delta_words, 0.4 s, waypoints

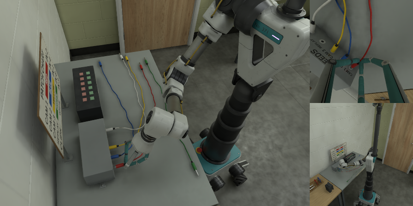R -75 878 396, -39 91 -12, 53 12 -84, 1, tips 0 -13 197, 5 1 197, -2 1 197. Base. Camera 920, 3 77 64, 100 -4 0

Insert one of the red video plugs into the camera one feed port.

R left 5 near 2 tipaway 0 close 1t500502500i493499499m505498499 B500500500
